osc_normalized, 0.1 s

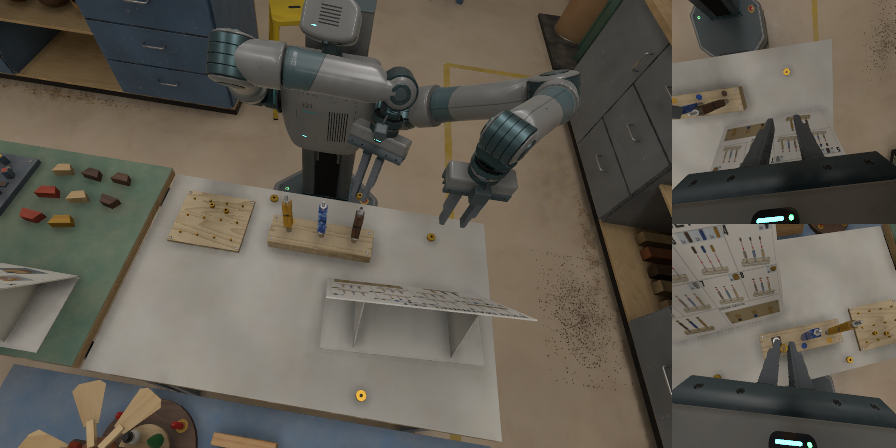R 474 142 1060, 36 -14 -92, -35 -94 1, 14. L 524 359 1085, 0 0 -100, -1 100 0, 36. Base. Camera 998 111 1756, -52 -2 -85, -15 99 7

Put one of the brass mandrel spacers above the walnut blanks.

[0.004, 0.006, -0.001, 0.000, 0.000, 0.000, 0.99, 0.000, 0.000, 0.000, 0.000, 0.000, 0.000, 0.43, 0.000, 0.000, 0.000]
